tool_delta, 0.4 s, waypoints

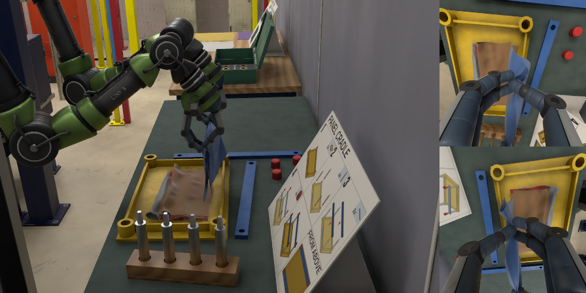R -58 472 1088, -1 100 0, -100 -1 5, 0, tips 0 -4 141, 12 8 144, -12 6 144. L -49 471 1269, 0 100 1, 100 0 -5, 0, tips 0 2 140, 12 -6 145, -12 -6 145. Base. Camera 668, -2 40 92, 100 4 0

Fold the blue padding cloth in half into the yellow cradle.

R499500500500500500501t500515492i500487494m500488494 L502500500500500500500t500487493i500512494m500513493 B498471499
